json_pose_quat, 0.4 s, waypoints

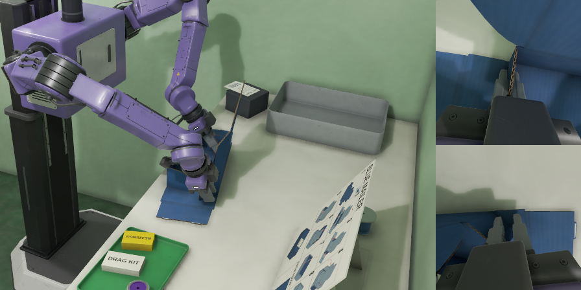R 587 -175 800, 15 44 -88, 25 -88 -40, 18. L 500 93 782, 60 16 -79, 25 -97 0, 6. Base. Camera 1029 -1305 1670, -31 81 -51, 92 39 7
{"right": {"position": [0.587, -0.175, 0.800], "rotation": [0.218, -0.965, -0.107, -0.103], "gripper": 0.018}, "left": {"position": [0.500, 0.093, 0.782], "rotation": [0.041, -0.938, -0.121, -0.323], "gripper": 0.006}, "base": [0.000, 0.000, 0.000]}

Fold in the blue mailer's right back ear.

{"right": {"position": [0.549, -0.111, 0.793], "rotation": [0.189, -0.964, -0.117, -0.148]}, "left": {"position": [0.503, 0.091, 0.775], "rotation": [0.041, -0.939, -0.117, -0.322], "gripper": 0.000}, "base": [0.000, 0.000, 0.002]}
